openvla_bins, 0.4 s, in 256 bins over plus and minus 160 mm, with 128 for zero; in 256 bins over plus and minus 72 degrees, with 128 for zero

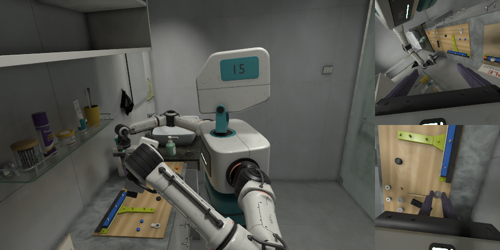R -324 272 1277, 7 94 33, -99 3 13, 27. L -148 127 700, -24 20 95, -26 93 -26, 128. Base. Camera 765, -7 -94 -33

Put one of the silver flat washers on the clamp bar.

113 156 78 129 129 129 37 128 128 128 128 128 128 255 128 128 128
